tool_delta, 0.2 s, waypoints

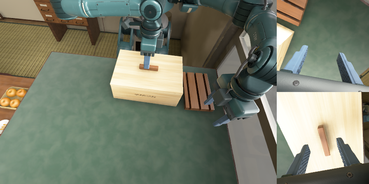R 45 428 410, 0 100 0, 15 0 99, 55. L 238 416 184, -10 100 -2, 14 -1 -99, 61. Base. Camera 1342, 2 85 52, 100 -2 0

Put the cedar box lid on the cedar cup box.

R554490482501497512507 L500500500500499501500 B500499500
